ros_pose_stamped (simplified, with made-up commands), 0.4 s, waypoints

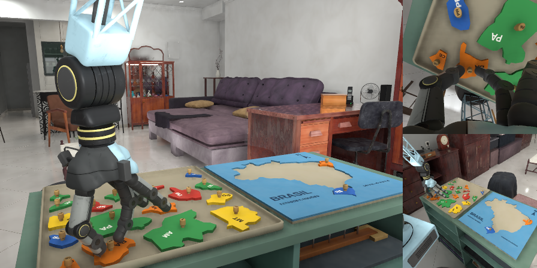R 603 322 39, 1 -5 -100, 26 -96 5, 21, tips 0 -24 176, 30 122 159, 0 21 178, -30 125 157. Base. Camera 102 550 326, 73 -66 -19, -67 -74 -1
pose: {position: {x: 0.6026, y: 0.3223, z: 0.0391}, orientation: {x: 0.991, y: 0.130, z: 0.004, w: 0.027}}
gripper: {position: 0.0213}
thumb: {thumb_x: 0.0000, thumb_y: -0.0237, thumb_z: 0.1759}
index: {index_x: 0.0303, index_y: 0.1221, index_z: 0.1594}
middle: {middle_x: 0.0000, middle_y: 0.0209, middle_z: 0.1782}
ring: {ring_x: -0.0303, ring_y: 0.1251, ring_z: 0.1566}
base: {forward: 0.0000, left: 0.0000, turn_left: 0.000}

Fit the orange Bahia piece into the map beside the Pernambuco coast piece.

pose: {position: {x: 0.6027, y: 0.3219, z: 0.0391}, orientation: {x: 0.991, y: 0.130, z: 0.005, w: 0.026}}
gripper: {position: 0.0111}
thumb: {thumb_x: 0.0000, thumb_y: -0.0187, thumb_z: 0.1759}
index: {index_x: 0.0303, index_y: 0.1250, index_z: 0.1566}
middle: {middle_x: 0.0000, middle_y: 0.0159, middle_z: 0.1782}
ring: {ring_x: -0.0303, ring_y: 0.1249, ring_z: 0.1567}
base: {forward: 0.0001, left: 0.0000, turn_left: 0.000}
